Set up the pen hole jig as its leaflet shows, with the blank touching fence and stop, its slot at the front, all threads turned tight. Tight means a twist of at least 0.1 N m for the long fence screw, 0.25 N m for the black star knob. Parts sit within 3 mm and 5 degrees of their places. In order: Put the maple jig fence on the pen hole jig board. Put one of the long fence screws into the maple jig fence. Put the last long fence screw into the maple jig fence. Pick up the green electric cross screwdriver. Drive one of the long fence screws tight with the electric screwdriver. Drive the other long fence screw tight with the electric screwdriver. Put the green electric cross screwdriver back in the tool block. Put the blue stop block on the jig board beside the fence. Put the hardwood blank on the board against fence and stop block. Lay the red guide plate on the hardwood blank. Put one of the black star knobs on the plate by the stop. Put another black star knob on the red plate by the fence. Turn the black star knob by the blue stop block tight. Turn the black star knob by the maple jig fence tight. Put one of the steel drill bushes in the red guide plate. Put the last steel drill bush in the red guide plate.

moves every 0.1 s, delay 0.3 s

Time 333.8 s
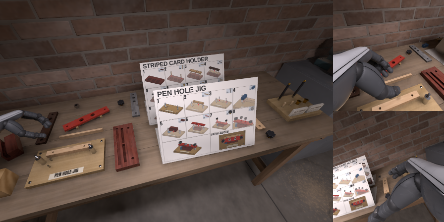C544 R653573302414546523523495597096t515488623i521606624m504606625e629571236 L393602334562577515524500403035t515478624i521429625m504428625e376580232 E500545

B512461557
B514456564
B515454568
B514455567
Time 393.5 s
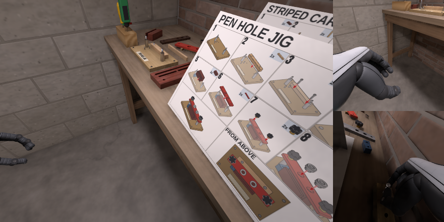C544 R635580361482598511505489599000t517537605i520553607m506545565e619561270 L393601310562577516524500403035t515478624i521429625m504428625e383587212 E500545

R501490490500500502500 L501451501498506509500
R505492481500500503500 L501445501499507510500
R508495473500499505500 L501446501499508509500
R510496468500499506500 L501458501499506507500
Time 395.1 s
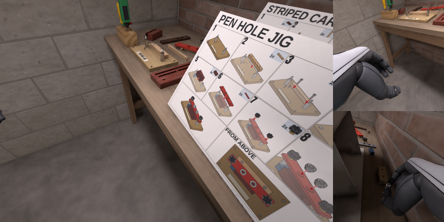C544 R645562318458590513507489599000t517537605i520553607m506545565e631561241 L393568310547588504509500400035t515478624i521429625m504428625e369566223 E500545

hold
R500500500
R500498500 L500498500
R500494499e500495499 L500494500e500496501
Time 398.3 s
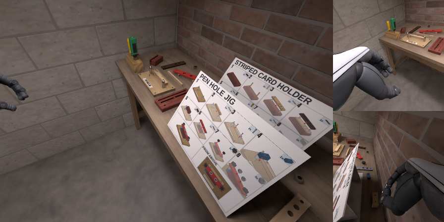C544 R646561339457589513506489599000t519537606i520553607m506545564e628557261 L393569333546588505509501400035t515478624i521429625m504428625e368562243 E500545

R500498500
L500498500
hold
hold
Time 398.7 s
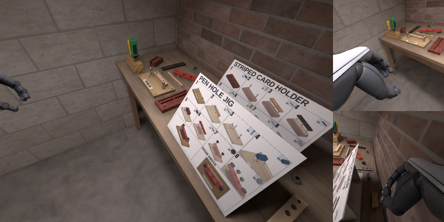C544 R646562340457589512506490599000t519537606i520553607m506545564e628556262 L393570333546588504509500400035t515478624i521429625m504428625e369562244 E500545

B502502497
B508507491
B518515482
B527522474
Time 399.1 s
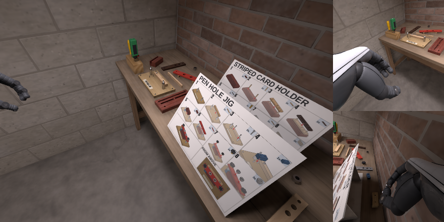C544 R646562340457589512506490599000t519537606i520553607m506545564e628556262 L393569334546588504509500400035t515478624i521429625m504428625e368561244 E500545

B535529466
B541534460
B546537455
B549539452
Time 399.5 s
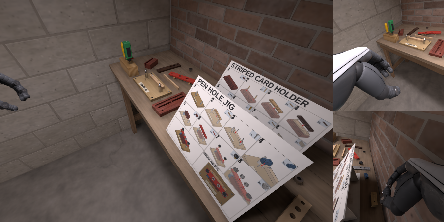C544 R646562340457589512506490599000t519537606i520553607m506545564e628556262 L393569334546588504509500400035t515478624i521429625m504428625e368561244 E500545

B550540451
B550539451
B548538453
B544535457
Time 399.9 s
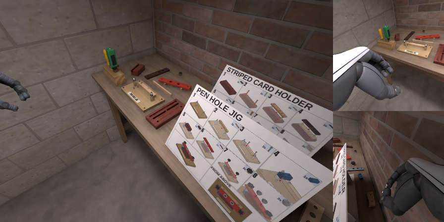C544 R646562340457589512506490599000t519537606i520553607m506545564e630556262 L393569334546588504509500400035t515478624i521429625m504428625e371561239 E500545

B538531463
B531526469
B523519476
B515512485
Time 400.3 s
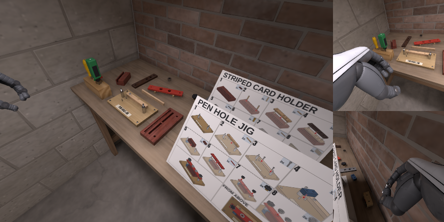C544 R646562340457589512506490599000t519537606i520553607m506545564e630556261 L393569333547588504509499400035t515478624i521429625m504428625e370561239 E500545

B506506493
B503506495
B506513489
B512524480
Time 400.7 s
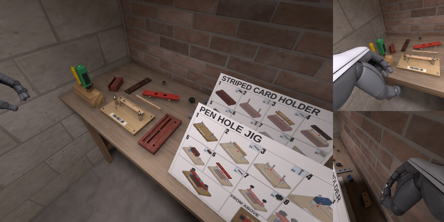C544 R646562340457589512506490599000t519537606i520553607m506545564e628556261 L393569333547588504509499400035t515478624i521429625m504428625e369561243 E500545

B517534472
B522542465
B525549460
B528553456
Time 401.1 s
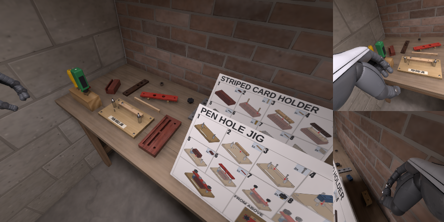C544 R646562340456589512506490599000t519537606i520553607m506545564e628556262 L393569333546589504509500400035t515478624i521429625m504428625e368561244 E500545

B530556453
B530557451
B530556452
B528553455
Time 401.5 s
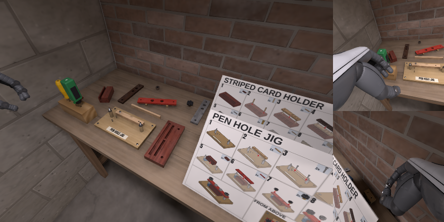C544 R646562340457589512506490599000t519537606i520553607m506545564e630556263 L393569334546588504509500400035t515478624i521429625m504428625e371561240 E500545

B525549459
B522543464
B518535470
B513526478
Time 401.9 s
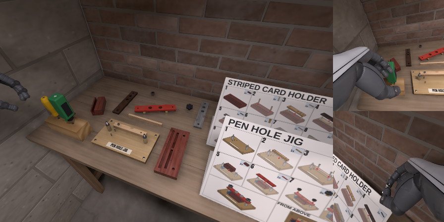C544 R646562340457589512506490599000t519537606i520553607m506545564e630556263 L393569333546588504509500400035t515478624i521429625m504428625e371561240 E500545

B508516486
hold
hold
hold
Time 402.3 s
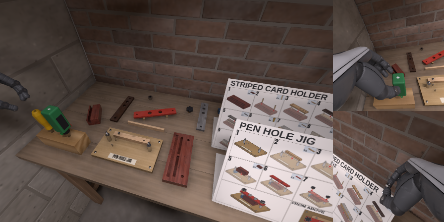C544 R646562340457589512506490599000t519537606i520553607m506545564e629556262 L393569333547588504509499400035t515478624i521429625m504428625e370561242 E500545

hold
hold
hold
hold
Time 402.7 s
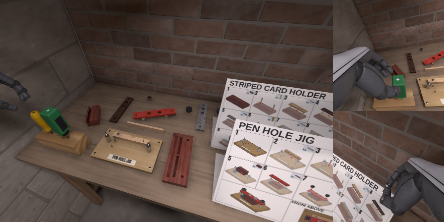C544 R646562340457589512506490599000t519537606i520553607m506545564e628556262 L393569334546589504509500400035t515478624i521429625m504428625e368561244 E500545

hold
hold
R490500501500501499500
R479500501500503499500
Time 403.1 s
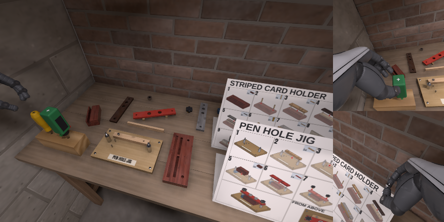C544 R646562340457589512506490599000t519537606i520553607m506545564e628556262 L393569334546588504509500400035t515478624i521429625m504428625e368561244 E500545

R464500501500505498500
R451499502500506498500
R444500502499506498500
R443500502499506498500
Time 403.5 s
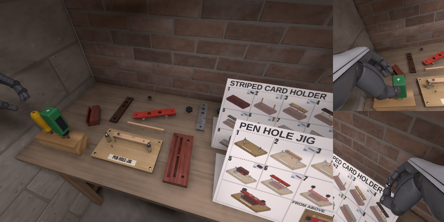C544 R640562340458590513509490599000t519537606i520553607m506545564e628559260 L393569334546588504509500400035t515478624i521429625m504428625e368561244 E500545

R443500502500505498500t499503499i500498500
R443499502500504498500
R442499502500504499500
R442499502499504499500i500497499e490506518
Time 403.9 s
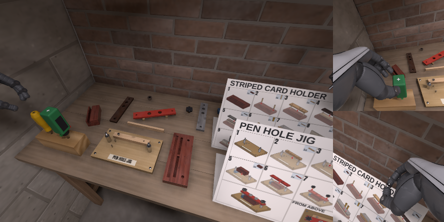C544 R617562341463592516518490598000t519537606i520553607m506545564e626568256 L393569334546588504509500400035t515478624i521429625m504428625e368561244 E500545

R443500502499503499500
R444500502500503499500
R443500501500503499500
R443499501500503499500
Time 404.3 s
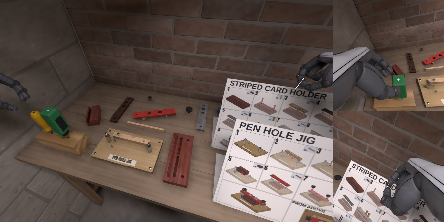C544 R593562342467593517524490597000t517538606i519553608m506545564e623571261 L393569334546589504509500400035t515478624i521429625m504428625e368561244 E500545

R443499502499503499500e478493534
R443500502499503499500e479486533
R443500501500503499500e479479533
R443500501500503499500e478476533
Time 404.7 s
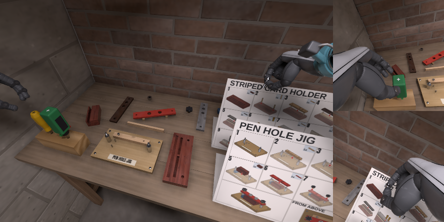C544 R569562343470593519528490595000t517538606i519552608m506545564e616571273 L393569333546589504509500400035t515478624i521429625m504428625e368561244 E500545

R443500501499503499500e473473534
R443501502499503499500e470471532
R444503502499503499500e467470529
R445507501500503499500e464471526
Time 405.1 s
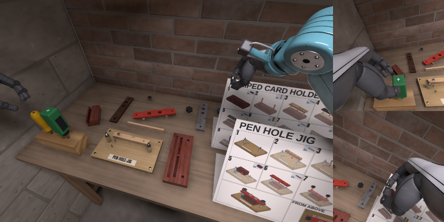C544 R545562343473594519532490594000t517538606i519552608m506545564e606564287 L393569334546589504509500400035t515478624i521429625m504428625e368561244 E500545

R448513500500503499500e465474521
R451518501499502500500e465476517
R455523501499502500500e465485513
R459529501500502500500e464500510
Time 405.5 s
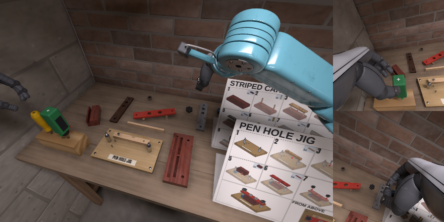C544 R521564344476595520537490592000t517538606i519552608m506545564e592551300 L393569334546589504509500400035t515478624i521429625m504428625e368561244 E500545

R464533500
R469537500500501500500i501496498
R474538500
R477540500
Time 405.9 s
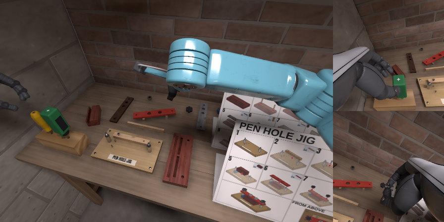C544 R503575345477595520540490591000t517538606i519552608m506545564e577545306 L393569334546589504509500400035t515478624i521429625m504428625e369561244 E500545

R480541500500500500500e481519497
R482542500e482517497
R483542500
R483542500
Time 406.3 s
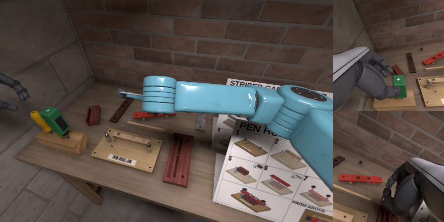C544 R492591345478596520541490591000t517537606i519552608m506545564e566554307 L393569333546589504509500400035t515478624i521429625m504428625e368561244 E500545

R483541500500501500500
R483541499
R483541499
R484539500e481525486
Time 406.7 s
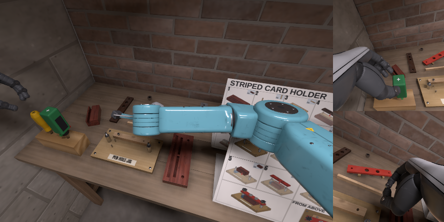C544 R485609345478596520541491591000t517537606i519552608m506545564e559562305 L393569333546588504509500400035t515478624i521429625m504428625e368561244 E500545

R488531500e485524486
R492521500e489516490
R496510500
R499503500
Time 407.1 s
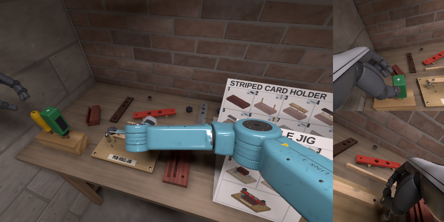C544 R478626345479596519542491590000t517537606i519552608m506545564e550572300 L393569334546589504509500400035t515478624i521429625m504428625e368561244 E500545

hold
hold
hold
R500500500
hold
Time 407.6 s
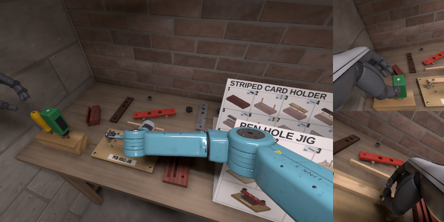C544 R477630345479596520542490590000t517537606i519552608m506545564e547576297 L393569334546588504509500400035t515478624i521429625m504428625e368561244 E500545

R500500501
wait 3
R499500500498500501500
R500500500495499503500
R501501500490498505500
R501501501486497507500
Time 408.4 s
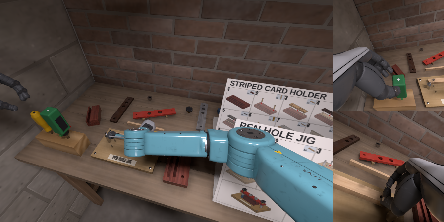C544 R477630345479596520542491590000t517537606i519552608m506545564e547576297 L393569334546588504509500400035t515478624i521429625m504428625e368561244 E500545

R500502501484497507500t501504499
R501502501484497507500
R500501500484497508500
R500501500484497508500
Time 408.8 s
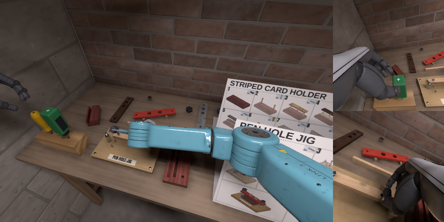C544 R476630345472596507539505592000t517537606i519552608m506545564e550576298 L393569334546588504509500400035t515478624i521429625m504428625e368561244 E500545

R501501501488497506500
R500500501492498504500t501503498
R500500500t501502499i500498499m500500502
hold
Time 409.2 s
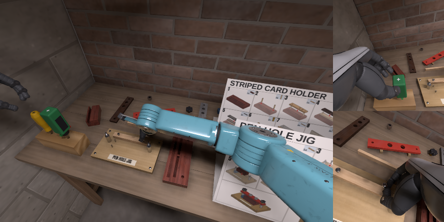C544 R476630344462591483534531589000t518538607i519552608m506545564e553576298 L393569334546588504509500400035t515478624i521429625m504428625e368561244 E500545

R500500500m500499503
hold
hold
R500500500502501501500 L507504499502499499500
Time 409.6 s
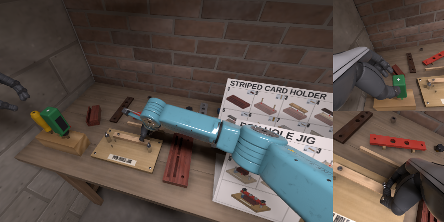C544 R476630344459588476531538587000t518538607i519552608m506544565e553576298 L393569334546588504509500400035t515478624i521429625m504428625e369561244 E500545

R501500499505503502500 L516509499504498499500
R502500499509505503500e511505498 L527518499507497498500
R501500499513506504500 L537524498511497497500
R501500498516506505500 L541530497513496496500
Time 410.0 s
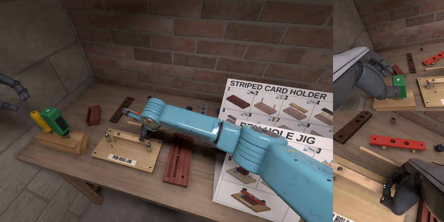C544 R476630344459588477531537587000t518538607i519552608m506543567e553576298 L394570333547588505510501400035t515478624i521429625m504428625e369563243 E500545

R501499497517506506500 L540533497513496496500
R501499498516506506500 L539536497513496497500
R501500499516505505500t499502499i500498499m500500501 L538538497513496497500
R501501498517505505500e506512492 L535540497513497497500
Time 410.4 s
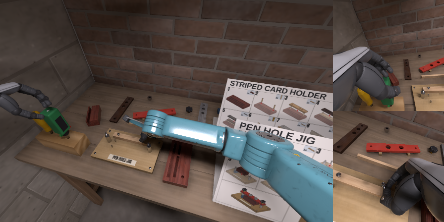C544 R476630344453588496536524590000t518538606i519552608m506543567e558580297 L408579333550585520515514402035t515478624i521429625m504428625e375578238 E500545

R501501498514504504500t500503499m500501500 L527533497511498498500
Ri500497499m500501499 L513518499
R500500500502500501500i501497498m500501498 L503505500
hold
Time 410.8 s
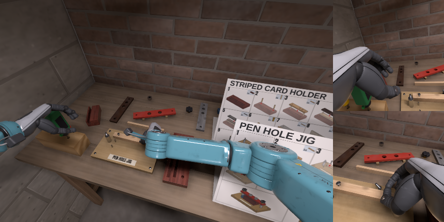C544 R476630344447582521542505591000t518539606i519551607m506543568e562585293 L424595333552577538521532407035t515478624i521429625m504428625e390596227 E500545

Rt500502499i500498499
Rm500500501
L500500500
hold
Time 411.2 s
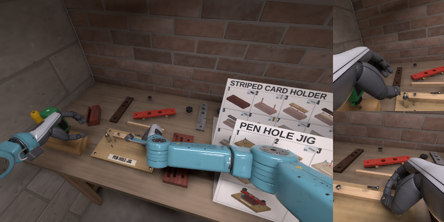C544 R477630344445579527543500590000t518539606i520551607m506544566e563586292 L428599333552574542522536409035t515478624i521429625m504428625e395600224 E500545

Rt500501499i500499499m500500501
hold
R500496500
R500490500m500500501
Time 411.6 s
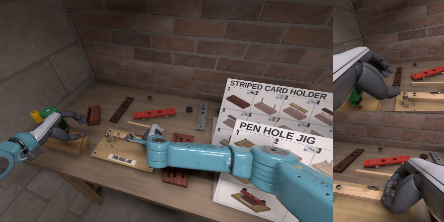C544 R477630344445579527543500590000t518539606i519551608m506544567e563586292 L428599333552575542522536409035t515478624i521429625m504428625e395600224 E500545

R500480501
R500470502
R500461507t500500499i500500499m500500501e502483512
R501456515t500496500i499506500m500499503e500477515
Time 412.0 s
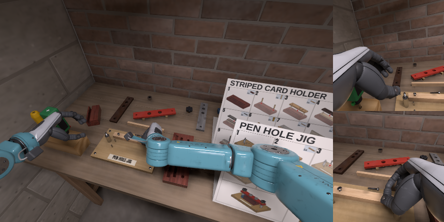C544 R477627344445579527543500590000t518539606i519551607m507544568e563586292 L428599333552575542522536409035t515478624i521429625m504428625e395599224 E500545

R500454523t500492501i498511500m500499504e498474516
R500454528t500491503i498512501m500499504e496473515
R501453528501498500500t500493502m500500502e498473514
R502451526502495500500t500497499m500500502e503472512
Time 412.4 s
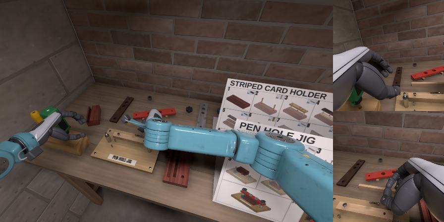C544 R477610349445579527543500590000t518537606i519554607m507543570e564579297 L427599333552575542522536409035t515478624i521429625m504428625e395600224 E500545

R504457517503490501500t500499499i500501500e512477509
R506468506505485501500t500500499m500501502
R508480496506483502500
R508488489506482502500
